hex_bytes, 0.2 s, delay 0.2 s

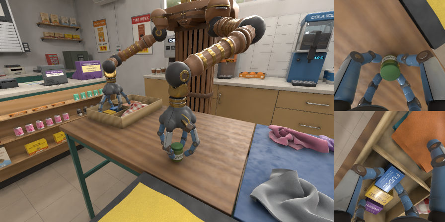R -373 351 1010, 0 100 1, 80 0 -60, 41, tips 0 -31 179, 123 0 173, 1 29 178, -120 0 175. L 34 346 495, 0 100 0, -52 0 -86, 62, tips 0 41 178, 40 0 179, 0 -41 178, -40 0 178. Base. Camera 391, -1 36 93, 100 2 0

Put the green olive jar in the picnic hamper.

800800800800800800DDE8007F38028008008007EE81380C800800800800800800800800800B148007D77FF7D88007FE80081F7FE81F8007FE800800800
